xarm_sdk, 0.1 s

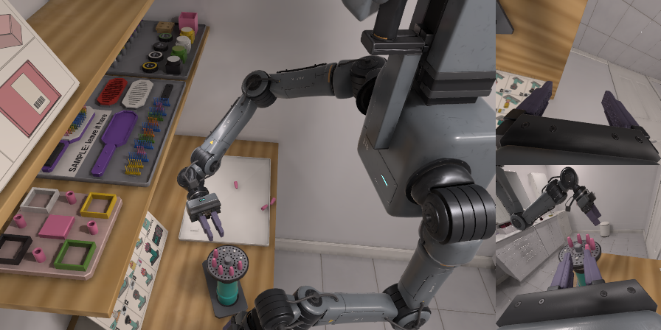R 484 -43 230, -32 94 -15, 95 32 -3, 23. L 479 301 204, 48 6 -88, -2 100 6, 94. Base. Camera 515 698 1175, -11 -73 -67, -99 12 4
right.set_servo_cartesian([484.2, -42.5, 230.2, -169.2, -81.1, 97.8])
right.set_gripper_position(205)
left.set_servo_cartesian([478.9, 300.9, 204.0, 176.1, 28.4, 179.1])
left.set_gripper_position(850)
base.move(0.0, 0.0, 0.0)

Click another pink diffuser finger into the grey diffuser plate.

right.set_servo_cartesian([469.1, -94.1, 205.8, -169.7, -68.4, 98.3])
left.set_servo_cartesian([478.4, 301.1, 203.7, 176.1, 28.4, 179.1])
base.move(-0.1, 0.0, 0.0)
